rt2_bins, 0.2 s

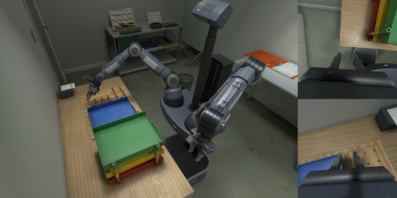R 657 -451 132, 58 -11 -81, -19 -98 0, 36. L 302 379 281, 14 0 -99, 0 -100 0, 40. Base. Camera 680 663 977, -34 -68 -65, -90 44 0

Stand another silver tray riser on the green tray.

0 134 108 109 127 122 125 172 128 128 128 128 128 128 163 128 128 128
